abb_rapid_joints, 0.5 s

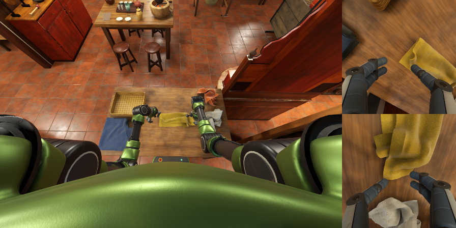R joints -4 12 64 -5 -111 -7, 466 -201 864, 7 0 -100, 98 19 7, 46, tips 0 -32 145, 12 31 147, -12 31 147. L joints -4 -8 98 33 -65 122, 448 137 932, 0 -1 -100, 58 -82 1, 50, tips 0 34 145, 12 -33 146, -12 -33 146. Torso joints 830. Base. Head 0 66. Camera 92 0 1813, 41 0 -91, 0 -100 0
T_ROB_R: MoveAbsJ [-4.2,12.2,63.5,-4.6,-111.1,-6.7], vmax, fine, tool0;
T_ROB_R: g_MoveTo 46.3;
T_ROB_R: Set_thumb [0.0,-32.1,145.3];
T_ROB_R: Set_index [11.5,31.2,147.0];
T_ROB_R: Set_middle [-11.5,31.5,146.7];
T_ROB_L: MoveAbsJ [-4.3,-8.2,97.8,33.4,-65.3,121.8], vmax, fine, tool0;
T_ROB_L: g_MoveTo 50.3;
T_ROB_L: Set_thumb [0.0,34.4,145.4];
T_ROB_L: Set_index [11.5,-33.1,146.5];
T_ROB_L: Set_middle [-11.5,-33.0,146.2];
Set_torso [830.1];
Set_base [0.0,0.0,0.0];
Set_head [0.0,65.8];

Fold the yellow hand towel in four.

T_ROB_R: MoveAbsJ [-4.0,15.9,55.2,-4.1,-109.9,-6.3], vmax, fine, tool0;
T_ROB_R: g_MoveTo 46.5;
T_ROB_R: Set_thumb [0.0,-32.3,145.3];
T_ROB_R: Set_index [11.5,31.0,147.3];
T_ROB_R: Set_middle [-11.5,31.4,146.9];
T_ROB_L: MoveAbsJ [-4.3,-8.3,97.9,33.4,-65.3,121.8], vmax, fine, tool0;
T_ROB_L: g_MoveTo 50.0;
T_ROB_L: Set_thumb [0.0,34.7,145.3];
T_ROB_L: Set_index [11.5,-33.8,146.3];
T_ROB_L: Set_middle [-11.5,-33.3,146.1];
Set_base [0.1,-0.1,0.0];
Set_head [0.1,65.8];
